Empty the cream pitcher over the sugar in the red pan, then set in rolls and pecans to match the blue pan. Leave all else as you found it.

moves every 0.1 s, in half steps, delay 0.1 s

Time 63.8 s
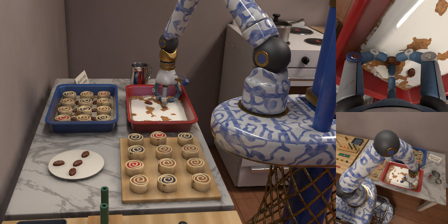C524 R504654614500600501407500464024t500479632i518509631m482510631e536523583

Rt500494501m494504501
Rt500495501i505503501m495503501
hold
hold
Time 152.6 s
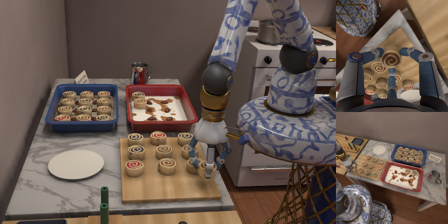C524 R530638476500600500410500457043t500470647i525514646m474515647e560510513

R456452594500508500500i498499500
R450480608502508500500
R446496614502508500500t500502499m503499499
R444500618502508500500m503498499
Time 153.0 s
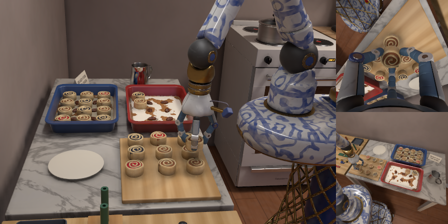C524 R521629496500600500408500462042t500471647i525514646m474515647e564504526

R446500618500508500500i498499499
R446500616500508500500
R446500616502510500500
R446498616502510500500
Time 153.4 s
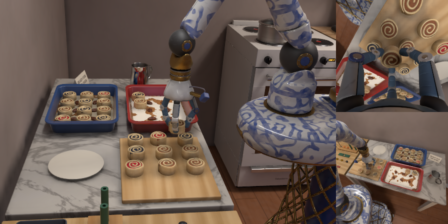C524 R510629521500600499405500467041t500471646i524514646m475514646e560505536

R446498616502508500500
R446500616502508500500
R446500616502510502500
R446500616500510502500
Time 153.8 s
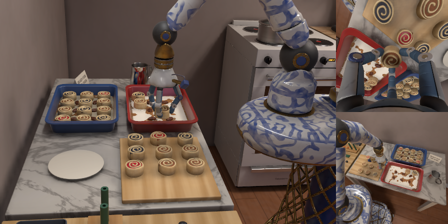C524 R498629546501600500403501474040t500471646i524514646m475514646e555508546

R446500616500508500500
R446500614502508500500
R452504602502508502500
R460510588502506502500
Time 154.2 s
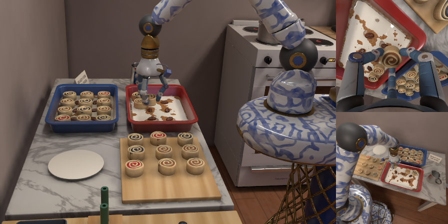C524 R487629571501600500402501480040t500471646i524514646m475514646e549514557

R470518562502504502500
R482524536502504502500
R492516514
R498506504
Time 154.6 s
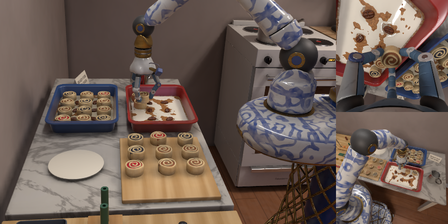C524 R482634583500600500401501483040t500471646i524514646m475514646e544521564

hold
hold
hold
hold
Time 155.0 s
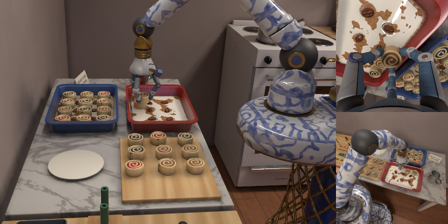C524 R482634583500600500401500483040t500471646i524514646m475514646e543522564

hold
hold
R500518500
R500538498e488520514
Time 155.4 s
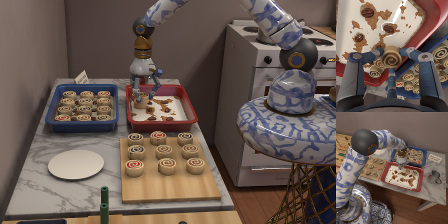C524 R482634583500600501401500483040t500471646i524514646m475514646e544522564

R500548498498500500500e484524516
R502546500
R502542500
R502534498
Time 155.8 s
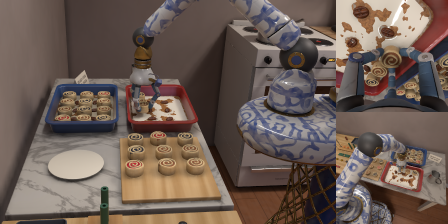C524 R482644583500600500401500483040t500471646i524514646m475514646e540526567

R500518500
R500506500
hold
hold
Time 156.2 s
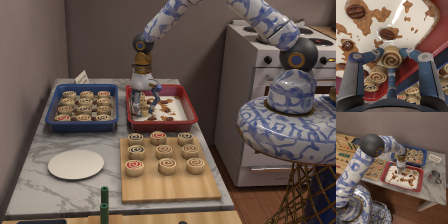C524 R482648583500600500401500483040t500471646i524514646m475514646e538529567

hold
Rm502499500
Rt500499500i500501500m501500500
Rt500496500i504502500m497502500
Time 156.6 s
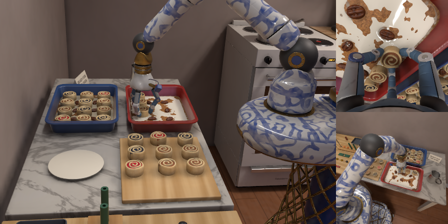C524 R482648583500600500401500483040t500471646i524514646m475514646e538529567

Rt500494500i506504500m495503500
Rm495503500
hold
R500494500i501501501
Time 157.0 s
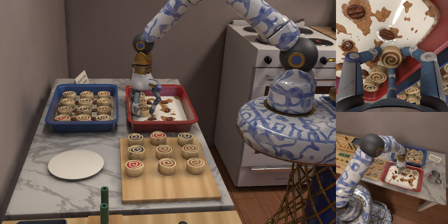C524 R482648583500600500401500483053t500465646i529517646m470518647e538529567

R500466500
R500436494500502500500
R500418464500516500500m500499500
R500422426500530500500
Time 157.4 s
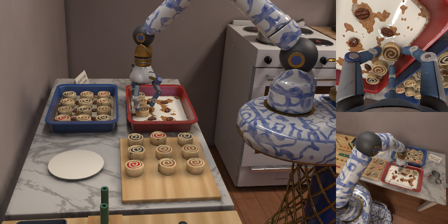C524 R482639581500600500401500485054t500465646i530518647m469518647e541525566

R500448392500540498500
R500478374500544498500
R498496366500548500500
R498500364500550500500
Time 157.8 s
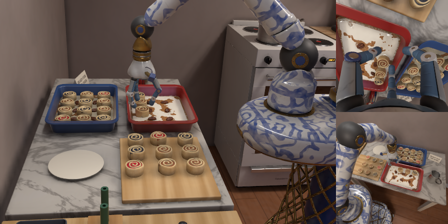C524 R481629558500600500401500515054t500465646i530518647m469517647e545517552

R498500364500552500500
R498500364500552500500
R500500364500550500500
R500500364500550500500
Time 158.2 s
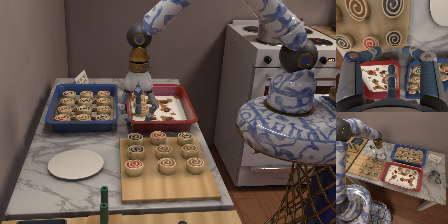C524 R481630529500600500414500550054t500465646i530518647m469517647e545516535

R498500364500552500500
R498500366500550500500
R498506374498546500500
R498512390498540502500
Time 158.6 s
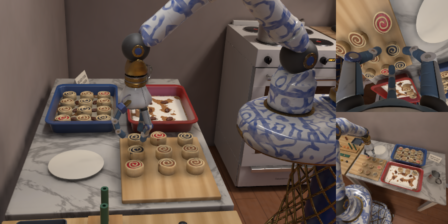C524 R480630500501600501437500578054t500465646i530518647m469517647e545520518

R500522424500530502500
R500526456500518500500
R500518484498508500500
R500506496
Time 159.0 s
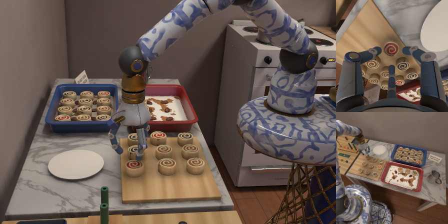C524 R480634485501600501454500589054t500465646i530518647m469517647e544526508

hold
R500500502
hold
hold
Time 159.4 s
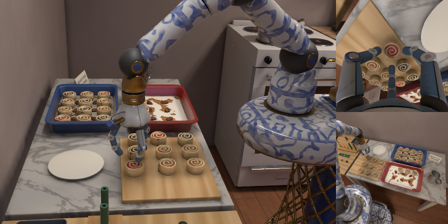C524 R480635485500600500454500589054t500465646i530518647m469517647e544526508

hold
hold
R502516506t500496500i504502500m497502500
R504534510
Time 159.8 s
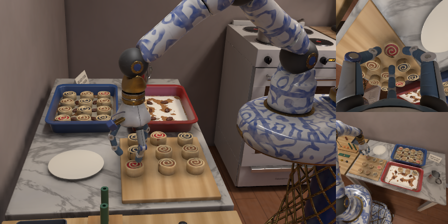C524 R480635485500600500454500589054t500465646i530518647m469517647e544526508

R502544508
R502542504
R502538502
R500530502
